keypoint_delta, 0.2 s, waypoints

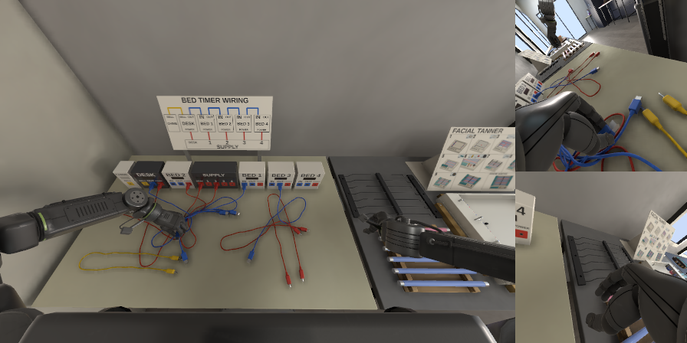R 379 572 229, -10 99 10, 71 0 71, 27, tips 13 19 104, 17 59 105, 3 59 105, -11 59 102, -23 62 91. L -303 649 231, -1 99 -13, -100 0 8, 9, tips 15 -29 104, 14 -52 106, 2 -50 106, -10 -42 101, -24 -44 92. Base. Head 0 50. Camera 705, 0 77 64, 100 0 0

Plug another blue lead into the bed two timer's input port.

R500500500497500497503500503t500500500i500501500m500500500r500500500l500499500 L500495501509500497491500498t501472486i502524490m501510495r500501499l500500500 B500500500 E500500
